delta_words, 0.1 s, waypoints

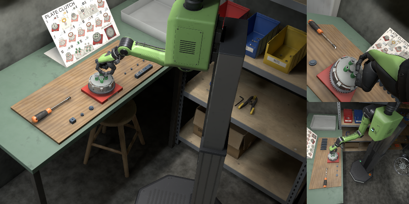R -184 1349 1615, 0 100 0, -90 0 44, 0, tips 14 35 107, 23 54 109, 7 45 70, -10 42 62. Base. Camera 2317, 3 69 73, 100 -4 0

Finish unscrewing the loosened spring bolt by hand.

R right 1 down 1 ccw 1t495500499i504503500m500500499r500500500 B500500500
